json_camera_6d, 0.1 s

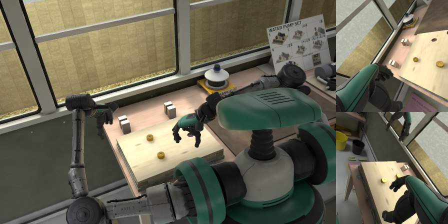R 73 111 1150, 6 79 60, -88 -25 41, 60, tips 15 9 124, 24 84 126, 7 84 125, -10 40 66, -21 39 59. L -231 62 1133, 6 79 61, -16 61 -78, 70, tips 15 -4 124, 21 -89 126, 4 -90 125, -13 -90 122, -28 -92 108. Base. Camera 950, -6 -79 -60
{"right": {"position": [0.073, 0.111, 1.150], "rotation": [-0.478, 0.555, -0.681, -0.877, -0.248, 0.413], "gripper": 0.060, "thumb": [0.015, 0.009, 0.124], "index": [0.024, 0.084, 0.126], "middle": [0.007, 0.084, 0.125], "ring": [-0.010, 0.040, 0.066], "little": [-0.021, 0.039, 0.059]}, "left": {"position": [-0.231, 0.062, 1.133], "rotation": [0.986, 0.051, -0.157, -0.156, 0.608, -0.778], "gripper": 0.070, "thumb": [0.015, -0.004, 0.124], "index": [0.021, -0.089, 0.126], "middle": [0.004, -0.090, 0.125], "ring": [-0.013, -0.090, 0.122], "little": [-0.028, -0.092, 0.108]}, "base": [0.000, 0.000, 0.000]}

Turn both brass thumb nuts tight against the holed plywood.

{"done": true}
